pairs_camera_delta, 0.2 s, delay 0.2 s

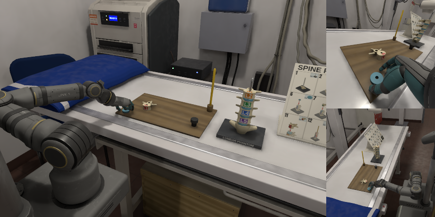R -177 3 1036, 0 47 88, 100 1 0, 30, tips 13 10 104, 13 69 106, 5 37 62. Base. Camera 515, 1 -88 -47

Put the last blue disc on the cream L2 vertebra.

position x=+0 y=+1 z=+1 rotation rx=+0.1 ry=-0.4 rz=+0.2 grip=+3 thumb thumb_x=+0 thumb_y=-1 thumb_z=+0 index index_x=+0 index_y=+1 index_z=+0 middle middle_x=+0 middle_y=+0 middle_z=+0 | base forward=+0 left=+0 turn_left=+0.0
